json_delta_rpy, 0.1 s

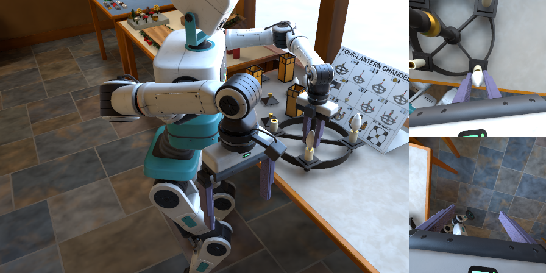R 234 -619 1145, 0 0 -100, -77 -64 0, 128. L 455 -75 917, 0 0 -100, 77 -64 0, 33. Base. Camera 264 -1138 1701, -14 80 -59, 99 13 -5

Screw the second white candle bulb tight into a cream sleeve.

{"left": {"position": {"x": 0.1, "y": 0.0, "z": 0.0}, "rotation": {"roll": 0.2, "pitch": 0.3, "yaw": -12.6}, "grip": 0.00}}
